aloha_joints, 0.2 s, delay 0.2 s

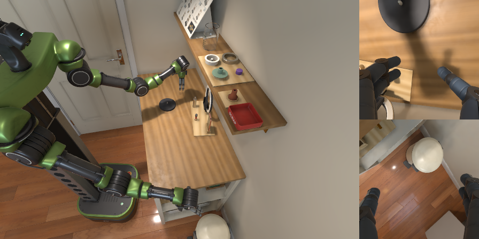R joints 6 39 50 8 -111 12, 691 -275 795, 30 -4 -95, 90 -31 29, 126, tips 0 -75 146, 12 74 147, -12 74 147. L joints 33 48 62 -26 -95 -123, 613 596 957, 0 -19 -98, -10 98 -19, 60, tips 0 39 145, 12 -38 147, -12 -38 147. Torso joints 595. Base. Camera 639 -553 1917, -2 64 -77, 100 5 1
[0.575, 0.836, 1.076, -0.458, -1.663, -2.155, 0.47, 0.000, 0.039, 0.145, 0.012, -0.038, 0.147, -0.012, -0.038, 0.147, 0.111, 0.687, 0.877, 0.136, -1.940, 0.214, 1.00, 0.000, -0.075, 0.146, 0.012, 0.074, 0.147, -0.012, 0.074, 0.147, 0.595, 0.000, 0.000, 0.000]

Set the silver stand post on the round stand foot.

[0.406, 0.904, 0.999, -0.419, -1.495, -2.360, 0.48, 0.000, 0.039, 0.146, 0.012, -0.038, 0.147, -0.012, -0.038, 0.147, 0.111, 0.686, 0.879, 0.137, -1.941, 0.214, 1.00, 0.000, -0.075, 0.146, 0.012, 0.074, 0.147, -0.012, 0.074, 0.147, 0.595, 0.000, 0.000, 0.000]
